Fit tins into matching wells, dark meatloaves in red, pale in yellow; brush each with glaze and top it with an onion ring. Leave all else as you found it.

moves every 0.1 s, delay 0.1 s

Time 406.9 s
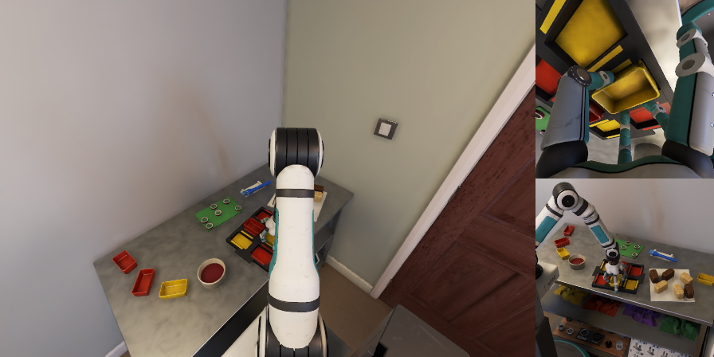C539 R504703395488599510440500420063t500460647i598468640m523532646r477532647l402468640e510553336

R493470495500501500500i509497493m503503500l490497493
R487474492499504500500i512496492l489496491
R483483490499509500500i509497493l495498495
R484490491498514499500i506498495l492497493
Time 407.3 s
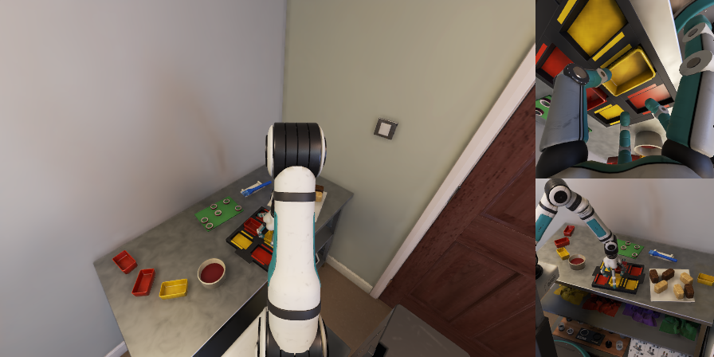C538 R500692393488599510436500423072t500456647i608465633m526535646r475536647l394466636e507547327

R483495490497517499500i503499497
R479498488497518499500
R475499486498518499500
R474499485498519500500
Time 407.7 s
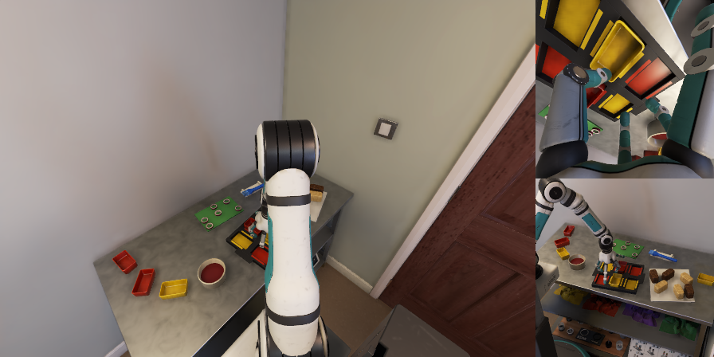C538 R492690389492599509419499442072t500456647i612464629m526536646r474536647l388463630e502545324

R474499485498519500500l499500499
R473500485497519500500
R473500485497518499500
R474499485497518499500
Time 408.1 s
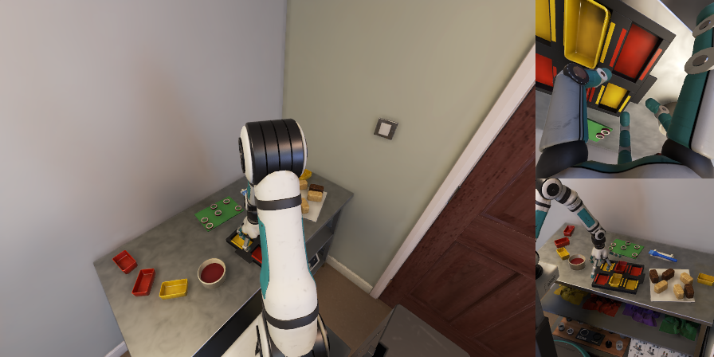C538 R480690382496600507405498467072t500456647i612464629m526536646r474536647l388464630e496544322

R474499485497519500500
R474499485498519500500
R474499485498518500500
R474499485497519500500
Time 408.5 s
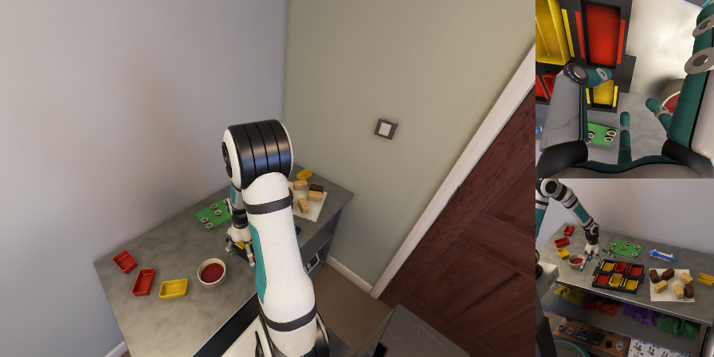C538 R468690376499600504400499495072t500456647i612464629m526536646r474536647l389464631e491544319

R474499485497519500500
R474500485498518500500
R474500485498518500500
R474499485499519500500
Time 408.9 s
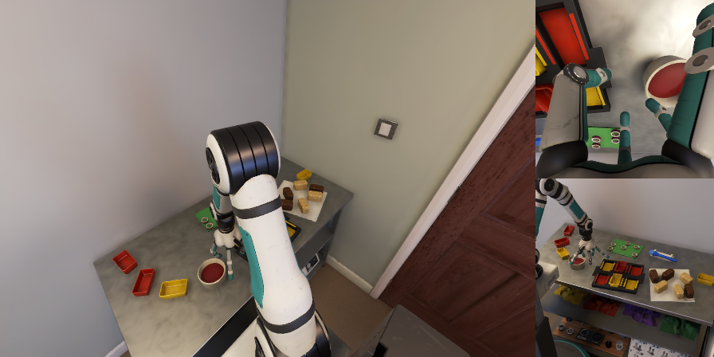C538 R457690369500600501403500523072t500456647i612464629m526536646r474536647l389464631e485545318

R474499485500519500500
R474499485500519501500
R474499485500518501500
R474499485499518500500
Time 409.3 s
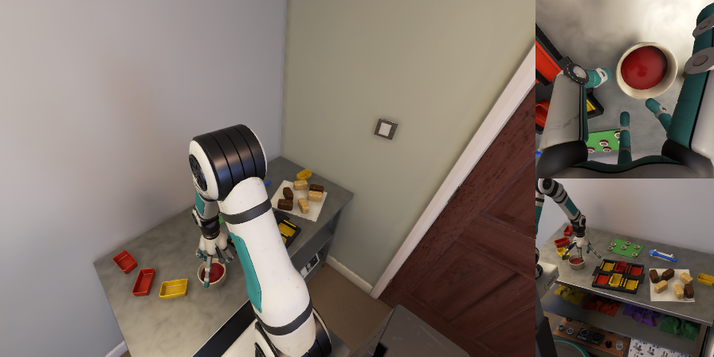C538 R445690363500600501413500550072t500456647i612464629m526536646r474536647l389464631e480545315

R474499485499519500500
R474499485500519501500
R474499485500518501500
R475500485500518501500
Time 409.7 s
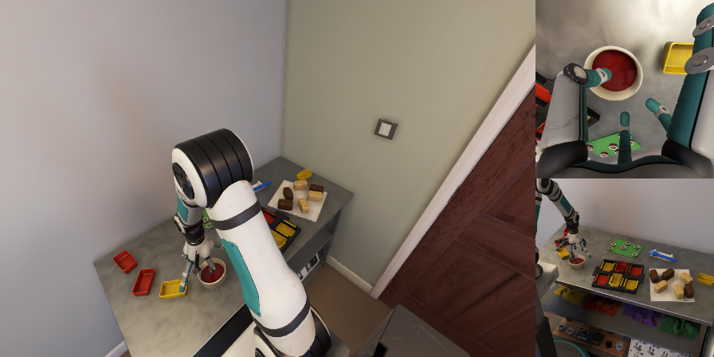C538 R433690356501600500431500572072t500456647i612464629m526536646r474536647l389464631e475546312

R474500486500519501500
R474499486500519500500
R475499485500519500500
R477499487500519501500
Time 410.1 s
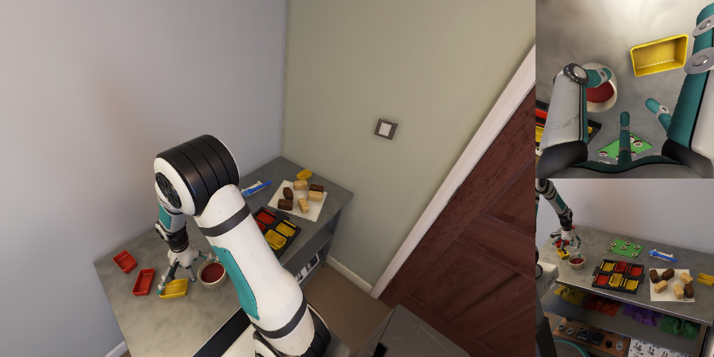C538 R421690350501600500454500589072t500456647i612464629m526536646r474536647l389464631e469548310

R480500489500518501500
R485500491500517501500
R488503492499514500500
R487508492499508500500
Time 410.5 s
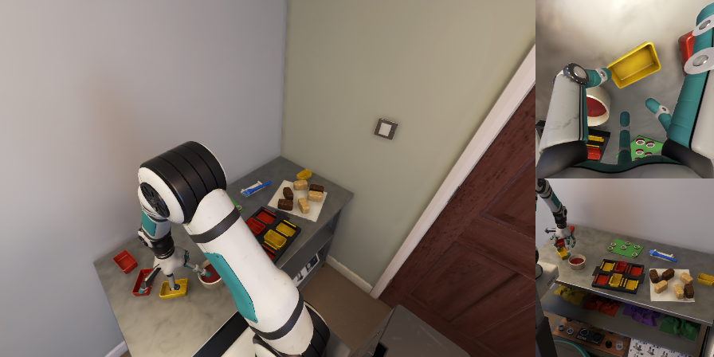C538 R413691345500600500479500598072t500456647i612464629m526536646r474536647l389464631e465550308

R488511493
R494508496
R499503499
hold
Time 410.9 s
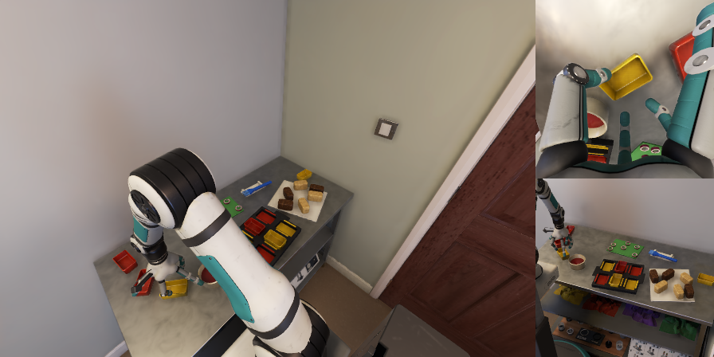C538 R408695343501600500484500599072t500456647i612464629m526536646r474536647l389464631e462552309

hold
hold
R501507499500500501500
R500518498
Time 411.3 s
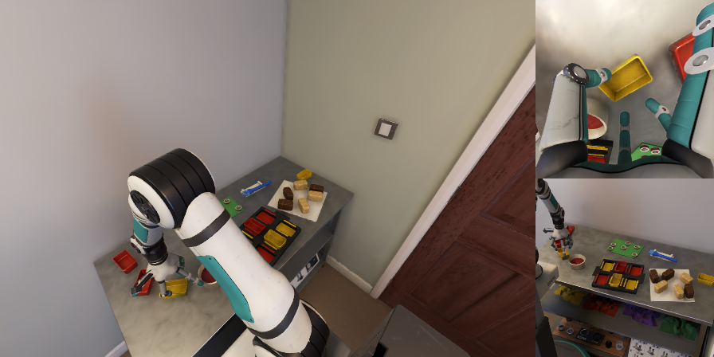C538 R408696343500600500484500599072t500456647i612464629m526536646r474536647l389464631e461553309

R500523498501500501500
R500522499t500502500m499499500r501499500
R501515499t500506500m497497500r503496500
R501507500m495494500r505493500
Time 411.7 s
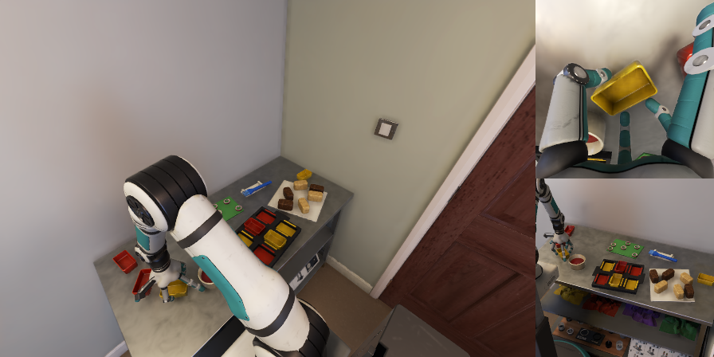C538 R408705342500600500484499599070t500458647i612464629m525535646r475535647l389464631e456558312

Rt500506500m494492500r503495500
Rt500506500m497496500r503495500
Rt500502500m500499500r501498500
Rt500505498i499500502m499498499r502497499l500500499
Rt500505497i496501503m498496498r502496498l502501502
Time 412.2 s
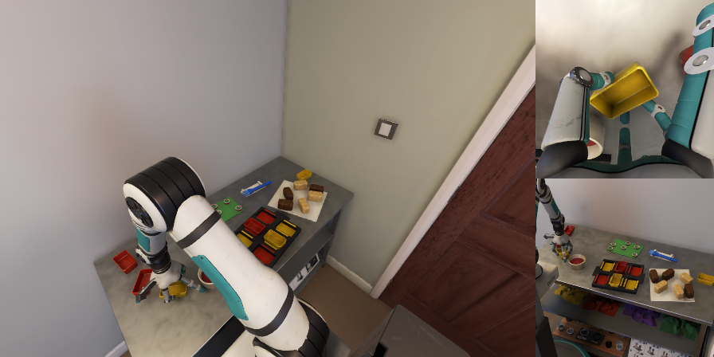C538 R408706342499600501484499599060t500462648i612464629m522531647r478531647l389464631e456558312

R501489500t500507497i495502505m497495498r503495498l504501503
R502476500i494502505l503501503
R507466505t500506499i494502505m498496499l503501502
R514463512i494502505l505502503
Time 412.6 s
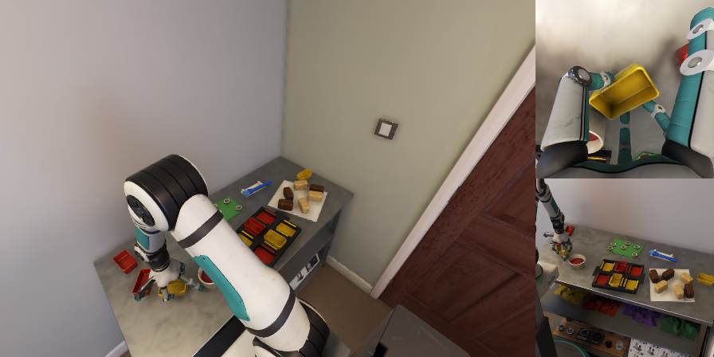C538 R408699342499600501483499599058t500463646i607465634m521530646r479530647l393465635e461553310

R521472519499506500500i494502504
R526486523499513500500i494502504l506502504
R532495529500516499500
R538498535500516499500
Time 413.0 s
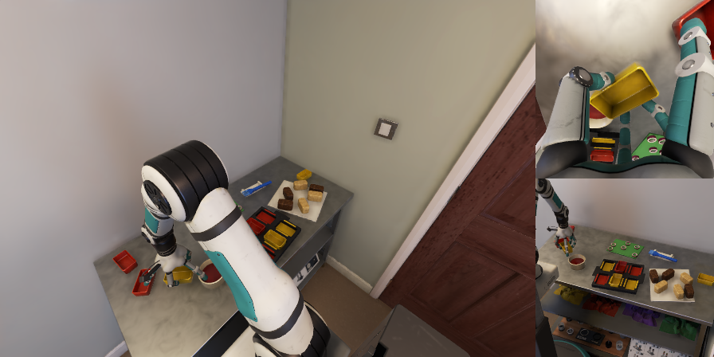C538 R417690351499600500496500600058t500463647i600468639m521530646r479530647l399467638e469548312

R542499538500516500500i498500501r502495499l503501502
R543499538501516500500
R543499538501516500500
R542499538500515500500
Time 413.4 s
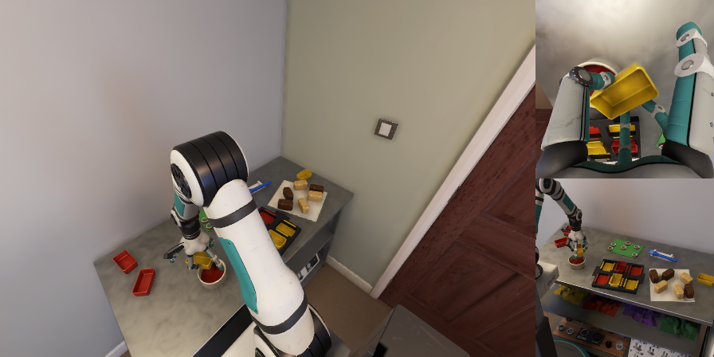C538 R435690367499600500520500598058t500463647i598468640m521530646r479530647l402468640e477548319

R542499538500515499500
R542499537501516499500
R541499537501516500500
R540499536500515500500
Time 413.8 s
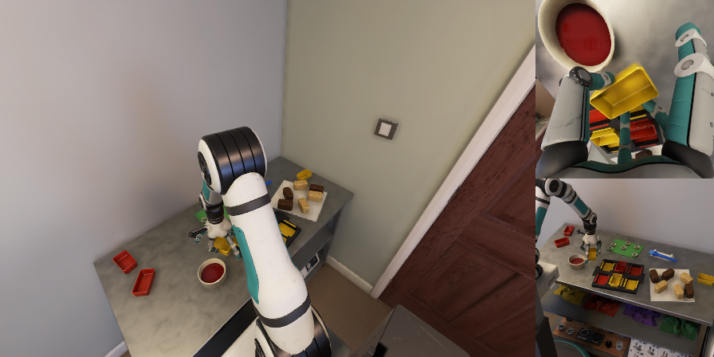C538 R453690384499600500543500590058t500463647i598468640m521530646r479530647l402468641e485550326

R533501531500514499500
R526505523501512499500
R517512515501507500500
R512519509
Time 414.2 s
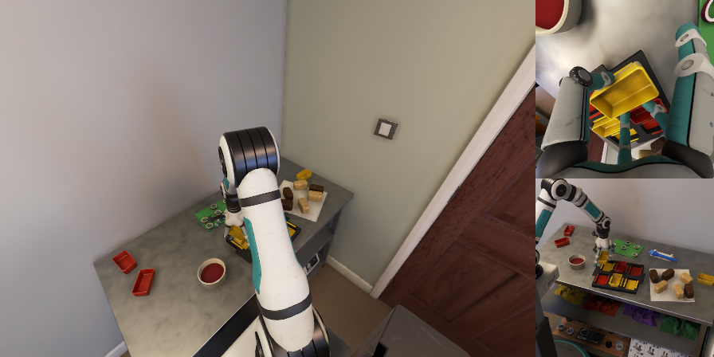C539 R466692397500600500560500580058t500463647i598468640m521530646r479530647l402468641e489554333

R506516505
R502508501
hold
hold
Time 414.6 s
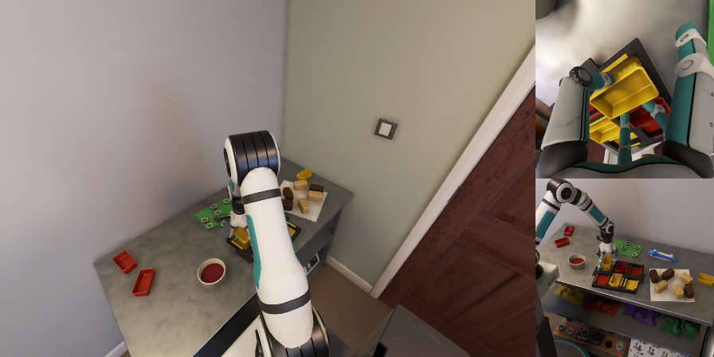C539 R468698398499600500560500580058t500463647i598468640m521530646r479530647l402468641e489557336

hold
hold
R500500499
R500504498
R500508498
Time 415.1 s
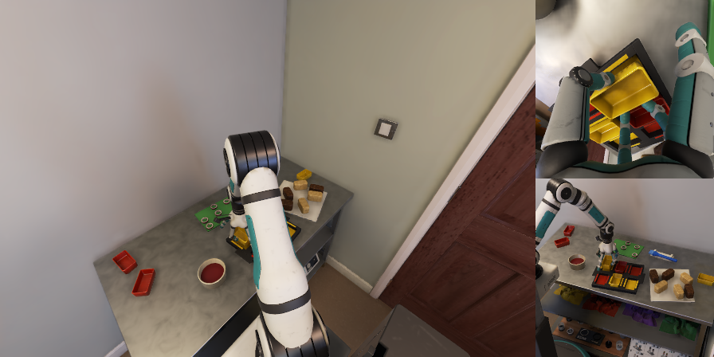C539 R468698398499600500560500580058t500463647i598468640m521530646r479530647l402468641e489557337

R500512498
R500513499
R500510499
R500506500
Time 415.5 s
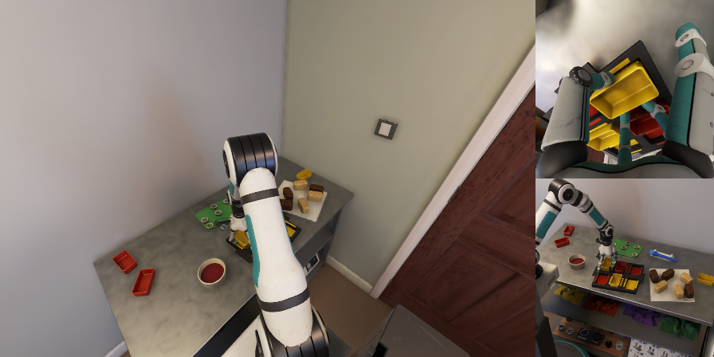C539 R468703398500600500560500580058t500463647i598468640m521530646r479530647l402468641e488560339

hold
hold
hold
R501499499t500504499m499497499r502497499
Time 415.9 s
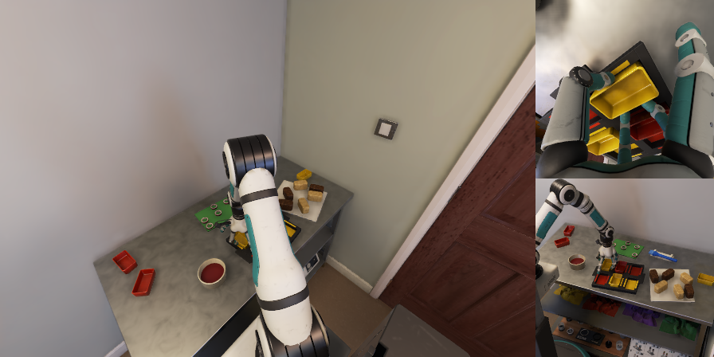C539 R468705398499600500560500580058t500462647i598468640m521530646r479530647l402468641e488560340

R501500499t500501500m500499500r500499500
Rt500499500m500501500r500501500
Rm501501500r499501500
R501498499t500499500m501501500r499501500
R500495499t500499500m501501500r499501500
R500488499t500496500m503503500r497503500
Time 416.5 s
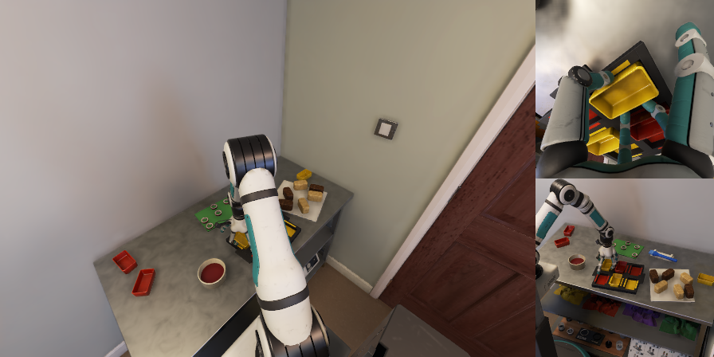C539 R468704398499600500560500580062t500461647i598468640m522532647r478531647l402468641e488560339

R498476499t500495500i507498496m504505500r496505500l493498495
R490469497t500496499i510497493m503504500r497504500l489497493
R473471493i511497492m502502500l489496492
R459479489500500500500i508497493l491497493
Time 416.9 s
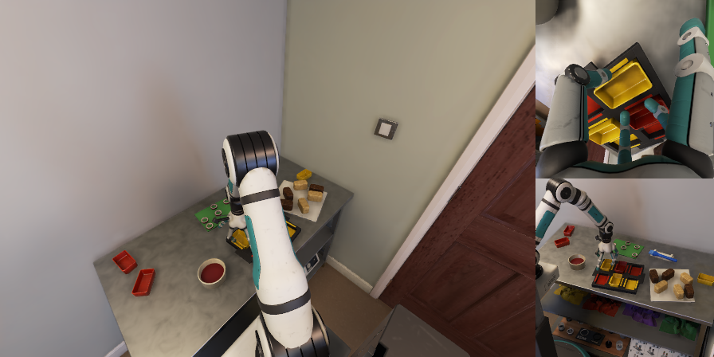C539 R464694397499600501560500580072t500456647i605466636m525536647r475536647l394466636e487554333

R450489488501500501500i506498495l496498496
R448496487
R447499487l497499497
R448500487500500502500i501500499l496499496
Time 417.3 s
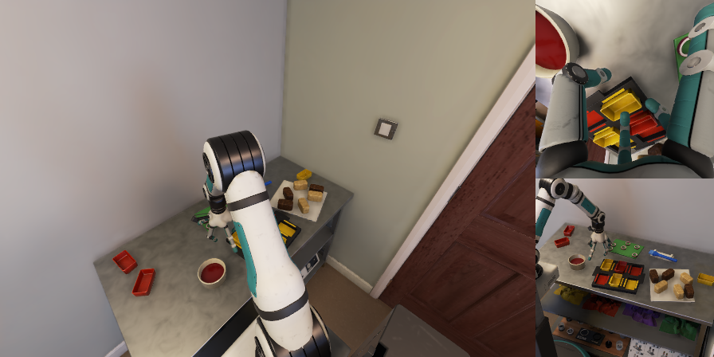C538 R442690392499600502560499580072t500456647i612463630m526536647r474536647l390464632e477555329

R448499487501500502500
R448499487501500502500
R448499487501499502500
R448499487501499502500
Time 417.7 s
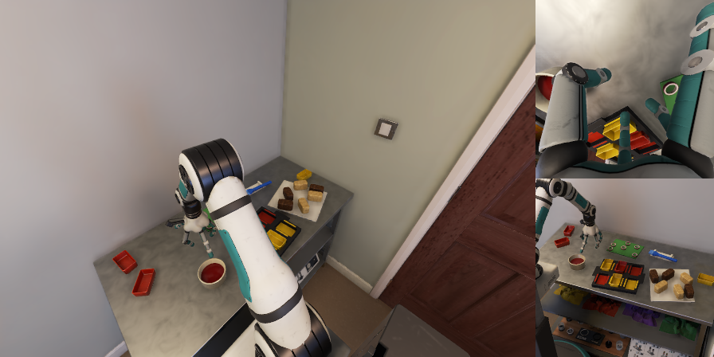C538 R419690387497600503560500580072t500456647i613463629m526536647r474536647l390464632e467559327

R448499487501500502500
R448499487
R448499487501500502500
R448499488
